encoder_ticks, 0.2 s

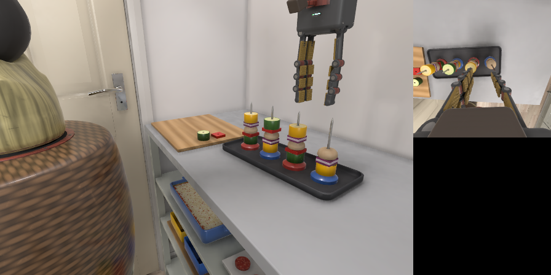R joints 36 14 26 90 0 50 -21, 503 -341 193, 1 -1 -100, -25 -97 1, 48. Torso joints 266. Camera -20 -510 279, 69 65 -33, 68 -74 -3
2455,2204,2340,3068,2047,2615,1808,48,266

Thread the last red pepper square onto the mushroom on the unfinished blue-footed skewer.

2394,2169,2349,3104,2049,2609,1867,45,266
